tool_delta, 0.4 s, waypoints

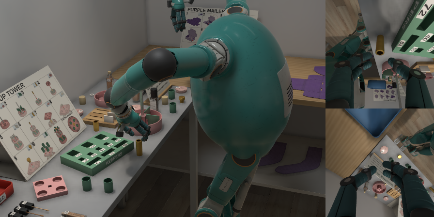R 48 607 2167, 1 100 0, 42 -1 -91, 13, tips 0 -16 145, 12 14 147, -12 14 147. L -121 827 1546, 25 85 47, -88 0 47, 36, tips 0 27 145, 12 -26 146, -12 -26 146. Base. Camera 914, -2 42 91, 100 4 0

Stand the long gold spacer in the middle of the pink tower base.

R499500500500500500499t500501500i500499500m500499500 L518501529500500500501t500500500i500500500m500500500 B500500500
